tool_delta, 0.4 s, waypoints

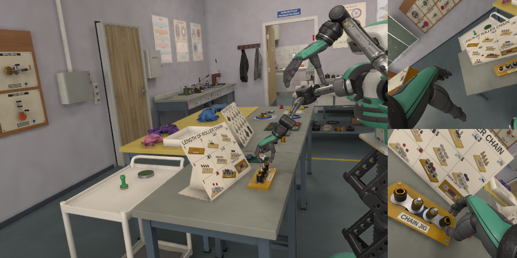R 319 510 1427, -2 100 -2, -91 0 41, 34, tips 15 23 124, 23 72 125, 6 71 125, -10 42 57, -22 41 51. L 370 97 1015, 0 100 0, 99 0 -17, 96, tips 15 12 123, 21 -106 124, 4 -106 125, -13 -107 122, -28 -104 102. Base. Camera 584, -2 22 98, 100 9 0

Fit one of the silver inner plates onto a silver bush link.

R501500465500500500505t500497500i500501500m500502500r500498509l501498507 L500500500 B500500500
